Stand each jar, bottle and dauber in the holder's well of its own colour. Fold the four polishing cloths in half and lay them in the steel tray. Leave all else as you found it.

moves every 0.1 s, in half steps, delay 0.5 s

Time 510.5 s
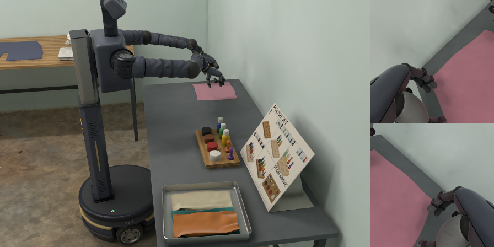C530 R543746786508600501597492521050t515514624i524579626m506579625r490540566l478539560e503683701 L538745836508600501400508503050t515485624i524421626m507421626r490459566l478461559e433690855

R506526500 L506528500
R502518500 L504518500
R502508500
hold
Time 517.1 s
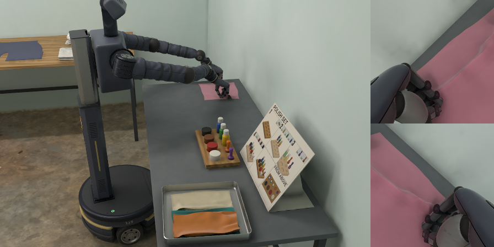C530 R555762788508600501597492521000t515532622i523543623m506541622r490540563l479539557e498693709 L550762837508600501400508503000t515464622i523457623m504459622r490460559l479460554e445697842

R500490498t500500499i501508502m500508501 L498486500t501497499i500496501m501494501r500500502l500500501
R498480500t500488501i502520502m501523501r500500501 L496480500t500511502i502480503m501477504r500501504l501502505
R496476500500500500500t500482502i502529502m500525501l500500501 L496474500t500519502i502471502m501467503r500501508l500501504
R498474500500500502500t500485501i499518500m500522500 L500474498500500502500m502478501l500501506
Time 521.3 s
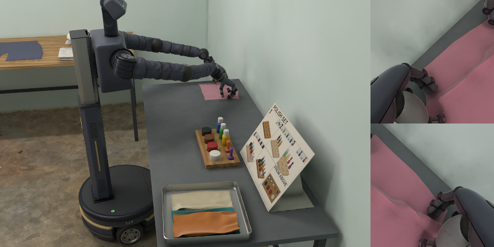C530 R562761789501600500597499525044t515517624i524576626m506576625r490540566l478539560e495693716 L553761837502600500400502500040t515481624i524426625m506426625r490460566l479461560e450696837

hold
hold
R500508498t500497501i500502500m500503500
R502508498
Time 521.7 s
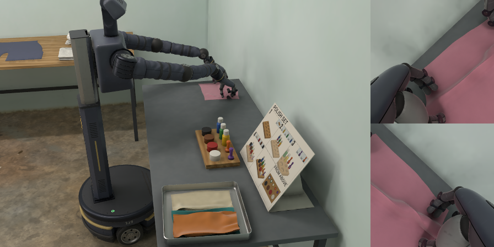C530 R562762789501600500597498525045t515517624i524576626m506576625r490540566l478539560e494693717 L553760837502600500400502500040t515481624i524426625m506426625r490460566l479461560e450696837

R504508500t500494501i500504500m500506500
R506508500t500494500m500503500
Rt500492500i500504500m500504500
R504508498t500492500m500502500
R504508500t500491500i500504500m500504500
R504508500t499491499
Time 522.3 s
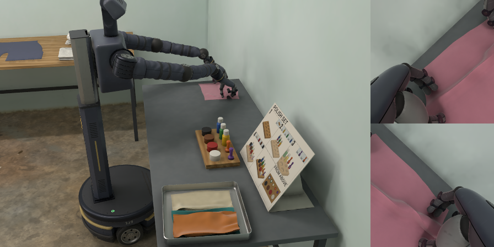C530 R562762789501600500597499525048t515516625i524578625m506579625r490540566l478539560e494693718 L553760837502600500400502500040t515481624i524426625m506426625r490460566l479461560e450696837

R504508500t499489499i500505500m500504500
R504510498t499490499i500503500
R502508498t499488499i500504500m500505500
R502508498m500505500
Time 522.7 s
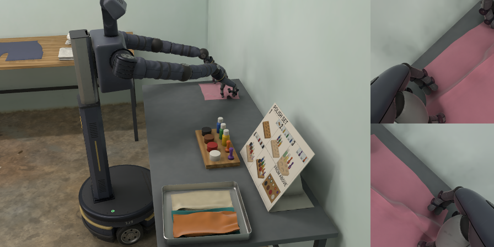C530 R564762789501600500597499525057t516511625i524582626m506583625r490540566l478539560e493693719 L553760837502600500400502500040t515481624i524426625m506426625r490460566l479461560e450696837

R502508500t498491499m500505500
Rm500505501
R500508500t499497500i500501500
Rt499499500m500506500
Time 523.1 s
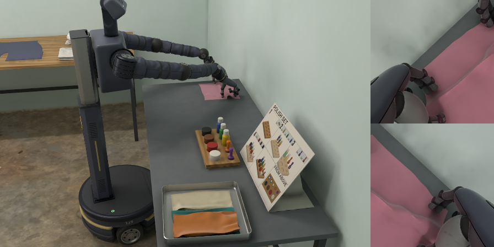C530 R565762789501600500597499525066t516506624i524587626m506586625r490540566l478539560e492693721 L553760837502600500400502500040t515481624i524426625m506426625r490460566l479461560e450696837

R500508498t500505501i500499500m500499500
Rt501511501i499496500m500496500r500500498l501500498
Rt501517501i499493500m500492500r500500497
Rt501519501i499493500m500492500l501500497
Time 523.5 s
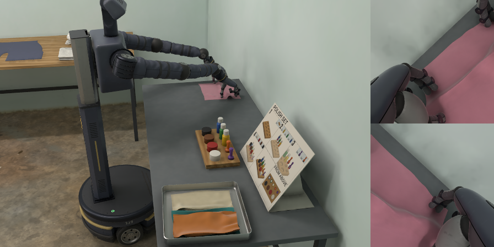C530 R565762789502600500597498525076t515498623i524589626m506588625r490540566l478539560e491693722 L553760837502600500400502500040t515481624i524426625m506426625r490460566l479461560e450696837

Rt501516501i500495500r500500497l501500497
Rt501511500m500497500r500500497
R504510498t501508500r500500497l500500498
Rt501506500i501500500m501500500r500500497l500500498
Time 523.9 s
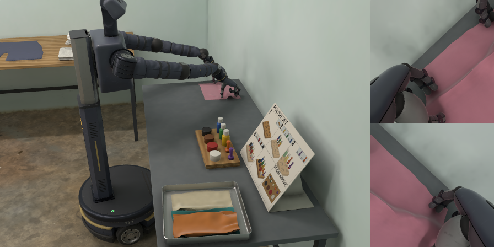C530 R565762790501600500597499525071t514500624i523586626m506587625r490540565l479539558e491693723 L553760837502600500400502500040t515481624i524426625m506426625r490460566l479461560e450696837

Rt501505500r499501498l500501499 L502506500
Rm500501500r499501500 L502508500
Rt500505500i500501500r500501501l500501501 L502510500
Rr500500502l500500502
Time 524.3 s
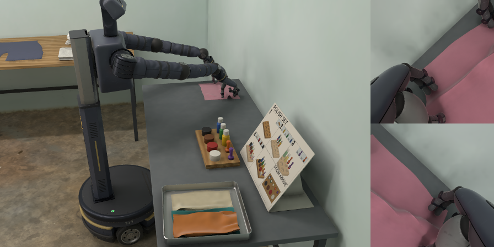C530 R565762789501600500597499525062t514505625i523582626m506581625r491540561l479539555e491693723 L553760837502600500400502500040t515481624i524426625m506426625r490460566l479461560e450696837

R498508498t500504500r500500502 L502506500
R496508498r500500502l500499502
R494508498r500500502
R490508499l500500502 L500506502
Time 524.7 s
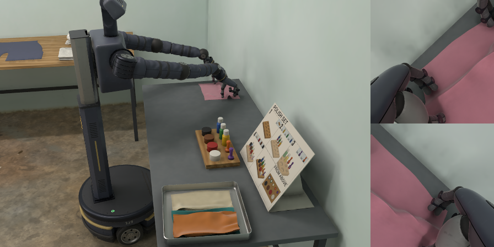C530 R565762789501600500597499525063t515504624i524582626m506581625r490541560l479540554e491693723 L553761837502600500400502500040t515481624i524426625m506426625r490460566l479461560e450696837

R490508499i500499500
R490510497t501501500m500499500r500500501
R490510499i500498500m500498500
R488508499t501499500i500501500m500502500r500500502l500500501 Lt499500500
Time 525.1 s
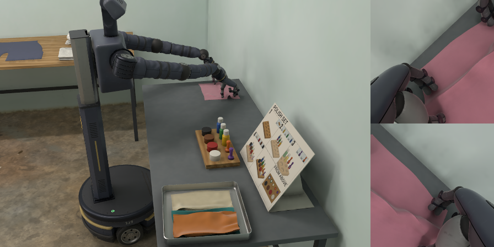C530 R564762789501600500597499525061t515507624i524583626m506581625r490541563l478539557e492693721 L553762837502600500400502500040t515481624i524426625m506426625r490460566l479461560e450696836

R488510499t501490501i500508500m500509501
R502502500t501486501 L502502500
Rt501483500m500506500 Lt500499501
Rt501486499l501499501
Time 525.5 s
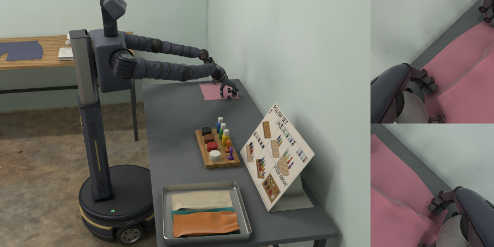C530 R562762789501600500597499525054t514513624i524582626m506581625r490541564l478540558e494694718 L553762837502600500400502500040t515481624i524426625m506426625r490460566l479461560e450696836

hold
Rm500501500 Lt500498500
Rt501499500
Rt500501500 Lt500498499
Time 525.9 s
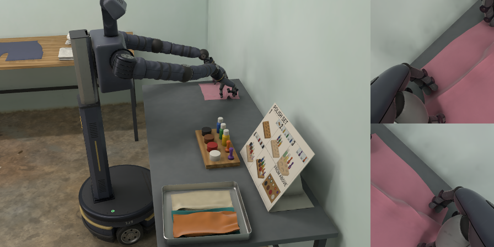C530 R562762789501600500597499525070t515504625i524590626m506589626r490541565l478540559e494693717 L553762837502600500400502500041t515482624i524426625m506426625r490460566l479461560e451696836

R500504502t500503500 L500506502
R500508502t500504500
R500510500t500505500 L500506500
Rt500506500
R500510500t500507500m501500500 L502508502
R496510500
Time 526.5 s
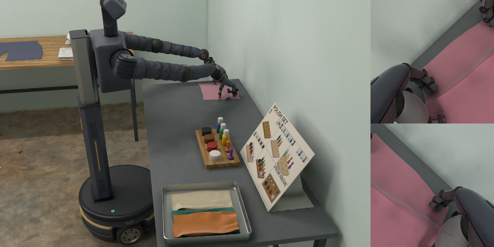C530 R562762789501600500597499525078t515498624i524590626m506590625r490541566l479539560e494694717 L553762837502600500400502500041t515481625i524426625m506426625r490460566l479461560e451696836

R494510500t501507501
R494510500t501506501
R494508500t501506501m500498501
R494510500m500498501 L502506502
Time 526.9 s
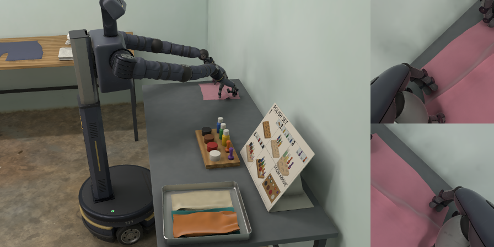C530 R562762789501600500597498525077t515499624i524590626m506591625r490541566l479539560e494694717 L553762837502600500400502500040t515481624i524426625m506426625r490460566l479461560e451696836

R494510500
R492510499t502501500 Lm501500500
R492510501m500497500
R492508501t503498500
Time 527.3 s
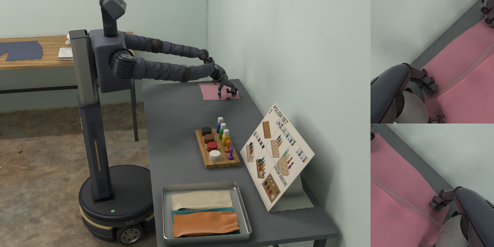C530 R560762789501600500597499525071t514504624i524590626m507591625r490541566l479539560e495694715 L553762837502600500400502500040t515481624i524426625m506426625r490460566l479461560e451696836

Rt503496500m500497499 L500504502m500499500
R496510502t503494500m500497499
Rt504492500
Rt504491500m500501500
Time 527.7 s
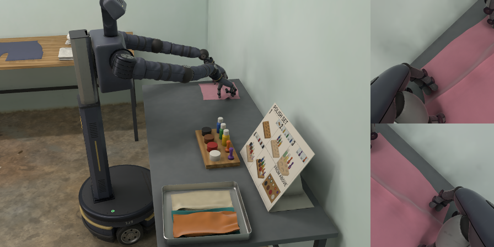C530 R559762788501600500597499525067t514509624i524590626m507591626r490541566l479539560e496694714 L553762837502600500400502500040t515481624i524426625m506426625r490460566l479461560e451696836

Rt504489500
Rt504488500
R496508502t504487500
R496506502500500494500t504487499 L502506500
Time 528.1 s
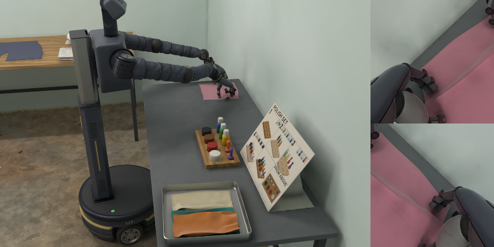C530 R558762788501600500597499525064t514510624i524590626m507589625r490541566l479539560e496694713 L553762837502600500400502500040t515481624i524426625m507425625r490460566l479461560e450696836

R496506502501502488500t504489499
R496504500503502484500
R492506499503500482500
R490508501501500486500 L500504502t500497501
R486512501501500490500t502494499
R486514501
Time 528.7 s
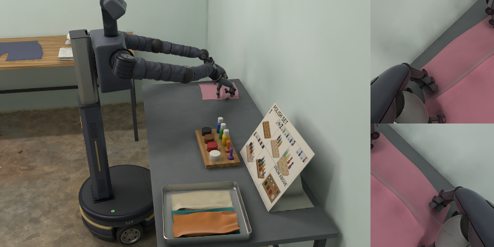C530 R558761789504600500597496525072t516503625i524590626m507589625r490541566l479539560e496694712 L553762837502600500400502500041t515481624i524426625m507425625r490460566l479461560e451696836

R484514501 Lt500498500
R486512501
R484512501
R484512501t502488500 Lt500498499
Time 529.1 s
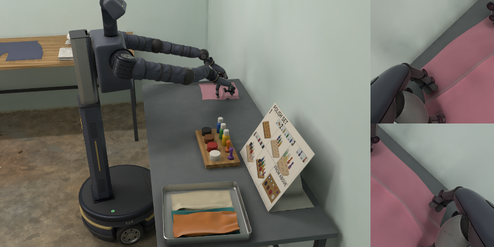C530 R558760788514599502596486525072t516503624i524590626m507589625r490541566l479539560e498695709 L553762837502600500400502500040t515481625i524426625m507425625r490460566l479461560e450696836

R484510501t502487499
R484512501t502486499 L502504502
R484512501t502485498
R484510499
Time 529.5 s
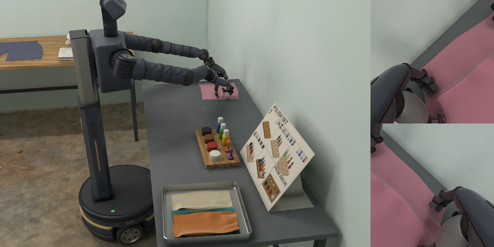C530 R555760788516599502596484525068t515507624i524590626m507589625r490541566l479539560e498695707 L553761837502600500400502500040t515481625i524426625m507425625r490460566l479461560e450696836

R484510499t502485498 Lt499498499
L500502500
hold
Rt502489498 Lm500501500
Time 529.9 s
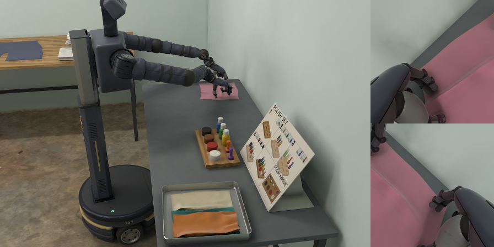C530 R553760788516599502596484525068t515507625i524590626m507589625r490541566l479539560e498695706 L553762837502600500400502500040t515481625i524426625m507425625r490460566l479461560e451696836

Rt502490498 L500504500
R494508502
Rt502492499
R496508502t501494499 Lt500500501m499501500
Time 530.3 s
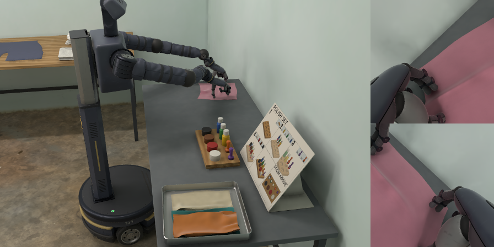C530 R551760788516599502596484525071t516504624i524590626m507589625r490541566l479539560e499695705 L553762837502600500400502500040t515480624i524426625m507425625r490460566l479461560e450696836

Rt502496499
hold
R498504500t501496499
R498498500t500500501i500497500m500497501 Lt501501500m501499500
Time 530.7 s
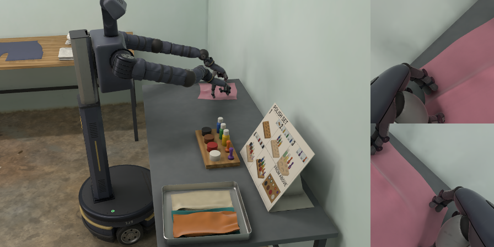C530 R551760788515599502596485525073t516502623i524590626m507589625r490541566l479539560e499695705 L553762837502600500400502500039t515480624i524426625m507425625r490460566l479461560e450696836

R496498502500502502500t499511502i500489500m500488501
R496498502500502506500t499513502i500489500m500488500 Lt501501500
R494500500499502508500i500490500m500494500
R494502500499502508500t500508500m500496500 L500504500
R494504500499504508500t500499500i500498500m500497500 Lt501502500
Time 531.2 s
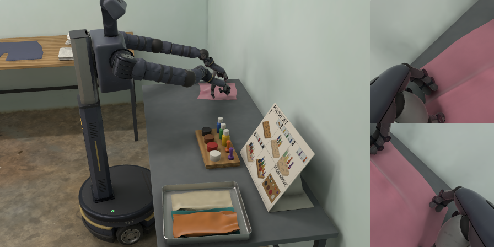C530 R551760788515599502596485525072t516502623i524589626m507589625r490541566l479539560e499695705 L553762837502600500400502500039t515480624i524426625m506426625r490460566l479461560e450696836

R492504501499504510500t500506499i500495499m500492498r500500499l500501498
R494504502499502510500t500500499i500499500m500498500r500500501l500501500
R494506500499502508500t500509499i500496499m500497499r500500499l500500499 L500504500
R496506500499502508500t500500501i500502500m500503500r500500501l500500501 Lt500502501
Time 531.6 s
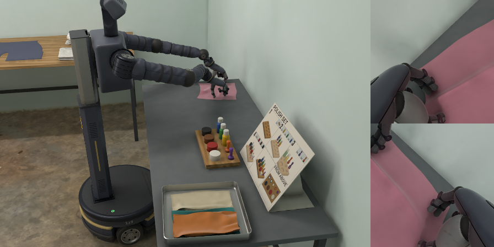C530 R549760788510599501597490523047t515515625i524577626m507578626r490541566l479539560e499695705 L553762837502600500400502500039t515480624i524426625m507425625r490460566l479461560e450696836

R498506500499502508500t500499500
R500506500500502506500m500503501
Rt500497500
hold
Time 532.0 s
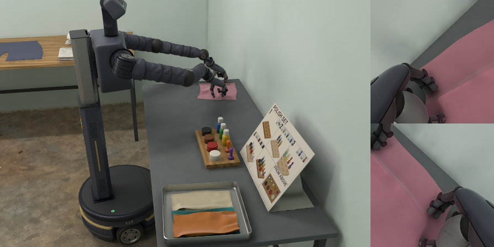C530 R547761788504600501598496521040t515519624i524574625m507573625r490541566l479539559e498696706 L553762837502600500400502500040t515480624i524426625m507426625r490460566l479461560e450696836

Rt500497500
Rt500498500
hold
Rt500498501
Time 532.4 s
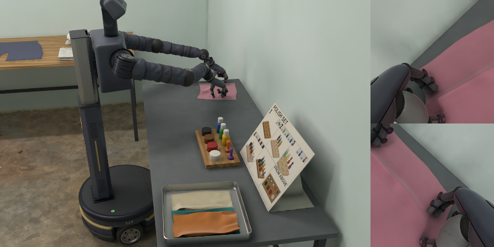C530 R547762788500600501598500520042t515519624i524575625m507575625r490541566l479539560e498696707 L553762837502600500400502500040t515480625i524426625m507425625r490460566l479461560e451696836

hold
Rm499501501
R500508500 L500506500
L500508500t501503500
hold
Rm500501500
R498510500
Rt501503500i500497500m500497500 Lt501498500i500504500m500503500
R500508498t501505500i500496500m500495500 Lt500496500i500505500m500505500
R504510498i500496500 L498508502t500495500i500505500
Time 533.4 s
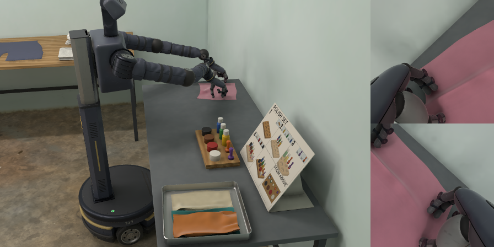C530 R547762788500600501598500520042t515518625i524575625m506575625r490541566l479539560e498696708 L553762837502600500400502500040t515481624i524426625m507425625r490460566l479461560e451696836

R506510500t500506500i500496501m501500500 Li500505500m500505500
R506510500t500502500i500496501m500501500 Lt500495500i500505500m500505500
R508510499t500502499i500495500 Lt500495500i500505500m500505500
R508510499i500493499 L502508502t500495500i500506500m500505500
R508510499i500493499 Lt500498500i500506500m500505500
R508510499 Li500506500m500505500
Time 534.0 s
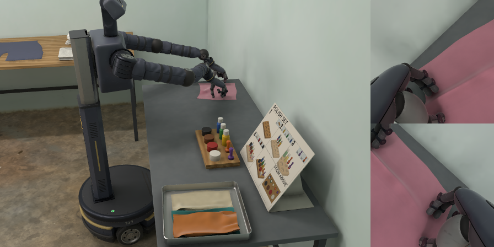C530 R547762788500600501598500520039t515519625i524571625m506573625r490541566l479539560e497696708 L553762837502600500400502500033t515478624i524431625m507430625r490460566l479461560e450696836

R506510498t500501500i500494500 L500508502i500506500m500505500
R506510498t500501500i500495500 Li500506500m500505500
R506510498i500494500 Li500507499m500505500
R506510498i499494500 Li499508499m500505500
